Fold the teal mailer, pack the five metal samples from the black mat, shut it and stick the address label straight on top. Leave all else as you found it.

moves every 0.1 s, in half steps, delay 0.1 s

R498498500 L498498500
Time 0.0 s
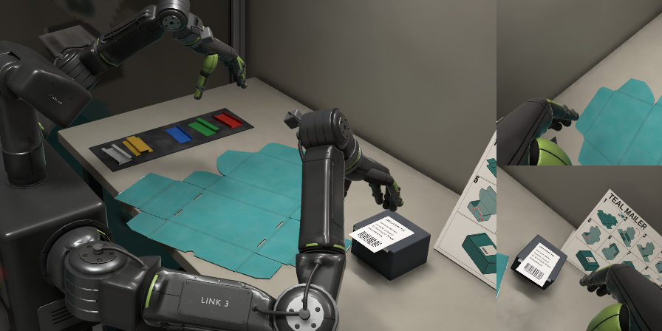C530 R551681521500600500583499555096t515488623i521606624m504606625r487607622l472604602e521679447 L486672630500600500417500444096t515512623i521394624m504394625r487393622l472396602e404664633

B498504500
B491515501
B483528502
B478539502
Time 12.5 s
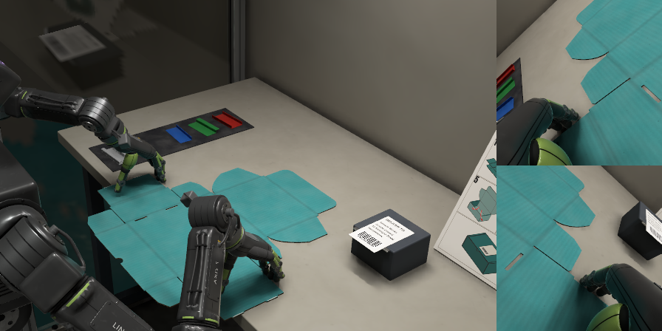C530 R501735538494600496582507557096t515488623i521605624m505606625r487607622l472604602e474728464 L436735631493600496418492443096t515512623i521394624m504397626r487393622l472396602e350689650

R491502483491500511500m498483503e519472483 L489498485m500510502
R495488490i500501500m499486502e525464492 L493480489
R496476500t500506502i500493501m500499500r500493500l500495503e528462504 L502466500494500504500m501505501
R487470517498500504500t500512501i500488501m501510498r500488500l500491505e527466516 L511460509490498497500m500494499
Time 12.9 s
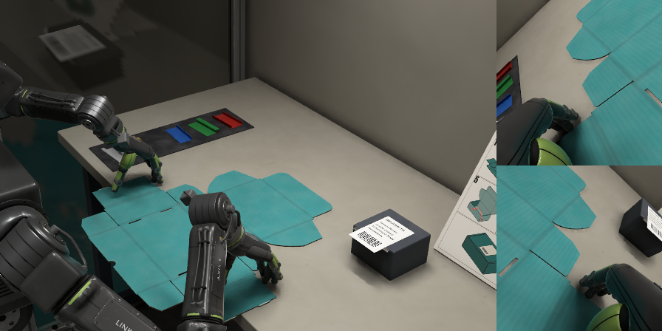C530 R500733536491599493581512557096t515488623i521605624m503592628r487607622l472604602e477723461 L435733629490599493418488444096t515512623i521394624m504404628r487393622l472396602e350689650

R471474534500498500500t500511501i500487501m501512498r500488500l501491504e526470526 L513464513486498493500m500490498
R450484552502496496500t500511500i500489500r500488500l501490504e528470534 L519470517483498487500m500491498
R433492563504494496500t500510500i500489500r500488500l500492503e527468544 L522476522477496480500m500495498
R427496569504494496500t500511500i500491500r500489500l500490502e526466554 L522480524476496478500
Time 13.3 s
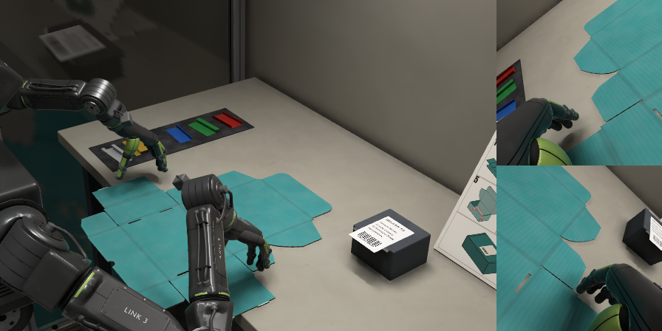C530 R494729544491599493580511558080t515501625i521590626m504603626r488592622l473593607e483716466 L439726631495599484418487444096t515512623i521394624m504396626r487393622l472396602e349686650

R427496571504494494500t500509500i500496500m500501500r500495500l500494501e523468568 L524480524476496478500
R426498573506492494500t500503500i500497500r500497500l500496500e519470576 L524480524476496478500
R424498573506492496500t500502500e514464583 L524480524476496478500
R425496571504494496500t500506500i500495500m500498500r500506500l500506499e510464587 L524482522476496478500
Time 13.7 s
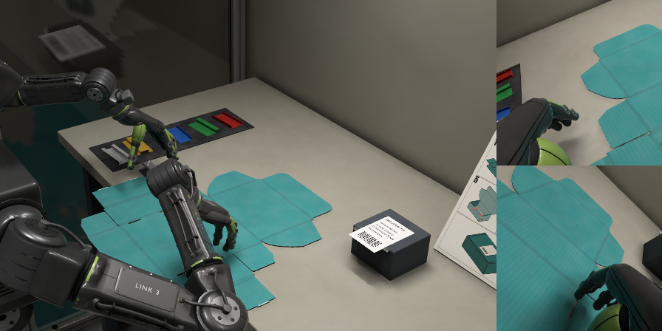C530 R476728562495600497577506563066t515512625i521581626m504604626r488582622l472583610e489706486 L446721637514592463418490444096t515512623i521394624m504394625r487393622l472396602e344687650

R429496567504494494500t500501500i500500499m500495500r500499500l500500499e502466588 L526482522476496478500
R437500560504494494500i500501500m500489500r500498500l500498500e494480576 L528486522476496478500
R450502546504494496500i500502500m500489500 L530488522476498476500
R470504528m500489499l500499500 L533496520474498476500
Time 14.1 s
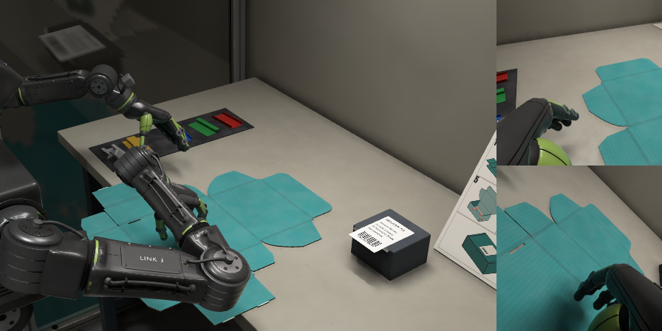C530 R463728576499600499575501567060t515514625i521580625m504599626r488582622l472584609e489702500 L452718641527582449418492443096t515512623i521394624m504394625r487393622l472396602e343689650

R485508511m500489500 L536502523474498478500
R494510502t500501500i500499500m500497500 L538506523476498478500
R498510498t501514498i500493499m500499500 L538508523476498476500
R500510498t500500499i500501500m500495500 L538508523474496476500
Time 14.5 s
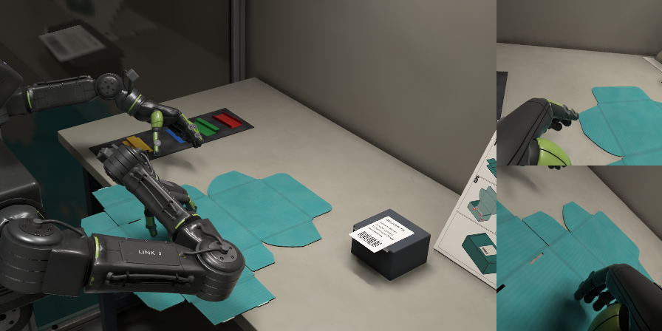C530 R459730580500600500574500568054t515514625i521579625m504586626r488581622l472583609e486703505 L461718647542562433417496444096t515512623i521394624m504394625r487393622l472396602e348697648

R500510498t500505500i500498500m500495500 L540510523474496476500
R500510498t499493501i500504501m500495500 L540510523474498476500
R500510498i500502500 L535508521478498478500
R500512496 L519504509487498487500
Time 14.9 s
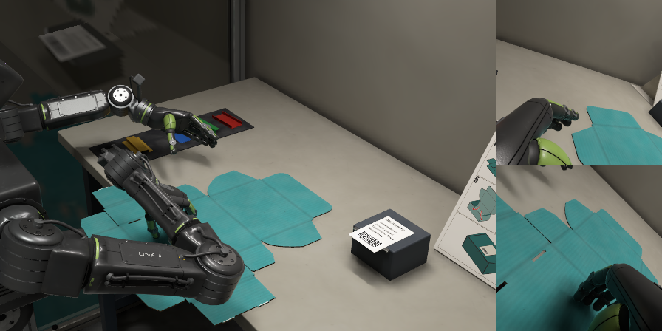C530 R459733580500600500574500568048t515517625i521579626m504581626r488581622l472583609e486705505 L470719652552539424418499443096t515512623i521394624m504394625r487393622l472396602e357708645

R498514496 L506500500
R498514498
R496514498502500498500
R494514496509498489500
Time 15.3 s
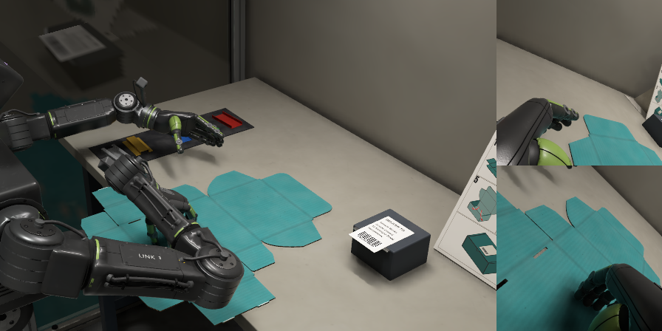C530 R459735580500600501574499567051t515514625i521580625m504580625r488581622l472583609e486706504 L472719653554534423418500443096t515512623i521394624m504394625r487393622l472396602e358709644

R492514493514498477500m500501500
R493514491518500473500
R493514491518500471500i501502500e496508502
R493514491518500471500t501500500e498506502 L500498498
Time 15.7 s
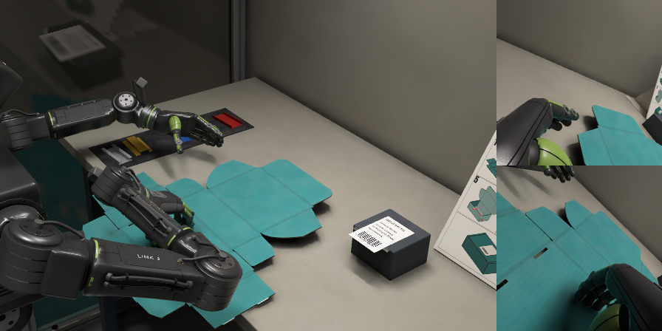C530 R458735580515598511572482567051t514513624i521579625m504580625r488581622l472583609e486707504 L472719653554534423418500443096t515512623i521394624m504394625r487393622l472396602e358709644

R494514494518500471500e494516502
R496514494520500471500e488526499
R496512496520500471500t502500500m501501501
R496512496518500471500i500501501
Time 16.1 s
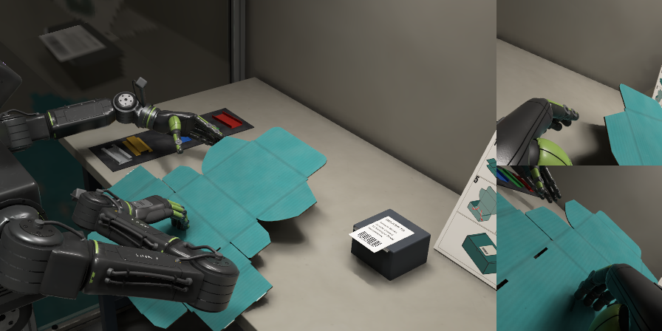C530 R457735579536590525565457562052t514513624i521580625m504580625r488581622l472583609e484709504 L472719653554534423418500443096t515512623i521394624m504394625r487393622l472396602e358709644

R498512496516500475500 L507498492
R500510498511500485500m500501501 L525498466e508494503
R504508500 L543498437
L549498427
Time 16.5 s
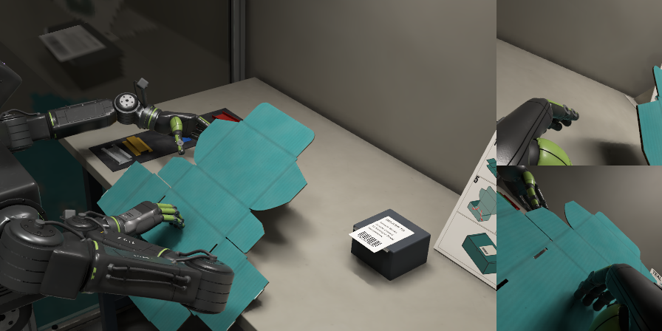C530 R456735579550579536556439556052t514514624i521581626m504581625r488581622l472583609e482712506 L475719648554534423418500443096t515512623i521394624m504394625r487393622l472396602e360709644

L551498428
Rt503499500 L551498428
R506508502498500502500i500500499 L545500433
R510508505489500513500 L525504460
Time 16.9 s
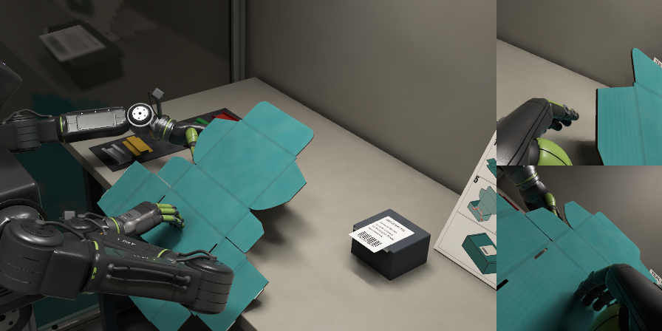C530 R456735579550579536556439556052t514514624i521581626m504580625r488581622l472583609e482712506 L485719634554534423418500443096t515512623i521394624m504394625r487393622l472396602e365709643

R512508505482500525500t503499501 L507508484
R512508507480502529500e509490491 L500512496
R512512507478502528500e512478497 L500512498
R512514505478500528500e511482493 L498512498
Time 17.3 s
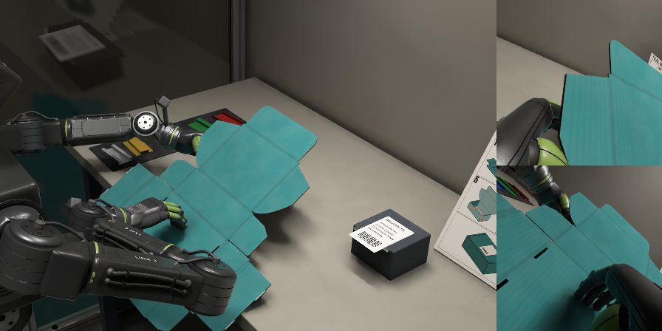C530 R457735579536590525565456562052t514513624i521580625m504580625r488581622l472583609e484708505 L488721629554534423418500443096t515512623i521394624m504394625r487393622l472396602e368710642

R512516505478500530500i500500501e507492488 L498510496
R510520503478500530500m499502502e505498488 L498510494
R510522503478500530500 L496510494
R508526503476500532500 L497510492t502503499
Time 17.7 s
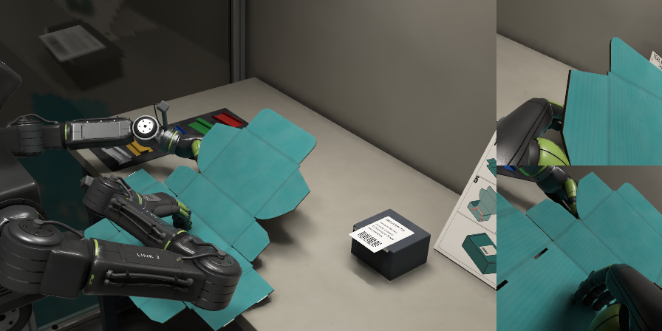C530 R458735580517598513571479567052t515513625i521580625m504579625r488581622l472583609e486706503 L488724628554534423418500443096t513510624i521394624m504394625r487393622l472396602e367712642

R506528500476502530500 L493504489t503504499
R502528498485500519500t503501500 L476486478t504505499e471478516
R500528496491500509500i500502500m500504501 L462472471
Rt503502500 L474478478t505505498
